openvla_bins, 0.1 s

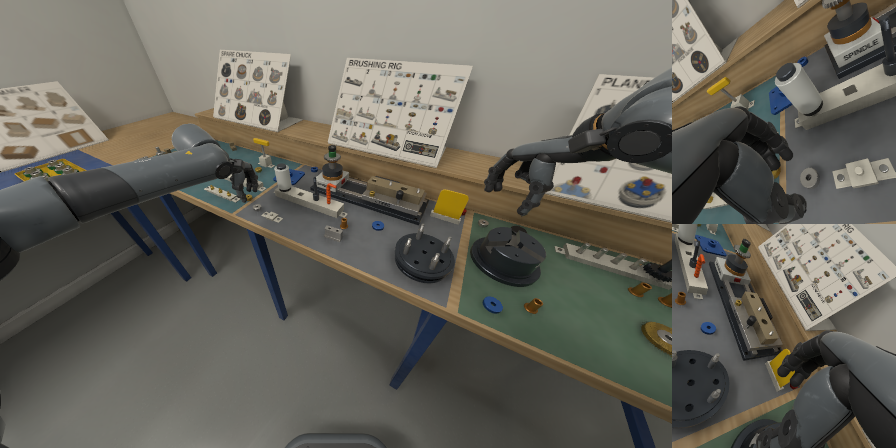R 341 -56 443, 0 75 67, -17 -66 73, 62, tips 17 7 124, 27 86 125, 6 86 125, -13 40 67. L -276 -98 700, 0 74 67, -16 66 -73, 39, tips 17 -19 124, 26 -75 125, 6 -74 125, -13 -40 66. Base. Head 0 42. Camera 1341, 0 -74 -67

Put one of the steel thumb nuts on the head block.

128 128 128 128 128 128 166 128 128 128 128 128 128 128 128 128 128 128 128 130 131 138 128 128 128 103 128 128 128 128 128 128 128 128 128 128 128 128 128 128 128 128 128
